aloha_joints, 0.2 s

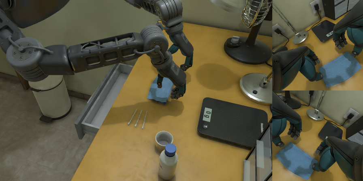R joints 76 23 -70 66 67 -75 29, 673 -95 964, -27 6 -96, 94 23 -25, 37, tips 15 21 124, 21 73 125, 4 73 125, -13 73 121. L joints 65 11 -54 72 40 -89 53, 651 27 965, -22 -14 -96, -97 -10 24, 36, tips 15 -21 124, 21 -72 126, 4 -73 126, -12 -73 122. Torso joints 331. Base. Camera 865 -679 1561, -34 62 -71, 88 48 0
[1.129, 0.196, -0.936, 1.250, 0.697, -1.557, 0.930, 0.38, 0.015, -0.021, 0.124, 0.021, -0.072, 0.126, 0.004, -0.073, 0.126, -0.012, -0.073, 0.122, 1.323, 0.393, -1.216, 1.147, 1.173, -1.308, 0.512, 0.38, 0.015, 0.021, 0.124, 0.021, 0.073, 0.125, 0.004, 0.073, 0.125, -0.013, 0.073, 0.121, 0.331, 0.000, 0.000, 0.000]

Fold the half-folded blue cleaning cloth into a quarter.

[1.119, 0.216, -0.941, 1.308, 0.666, -1.548, 0.953, 0.38, 0.015, -0.021, 0.124, 0.021, -0.071, 0.125, 0.004, -0.073, 0.126, -0.012, -0.073, 0.122, 1.310, 0.432, -1.210, 1.223, 1.143, -1.276, 0.546, 0.38, 0.015, 0.021, 0.124, 0.021, 0.072, 0.125, 0.004, 0.073, 0.125, -0.013, 0.073, 0.121, 0.331, 0.000, 0.000, 0.000]
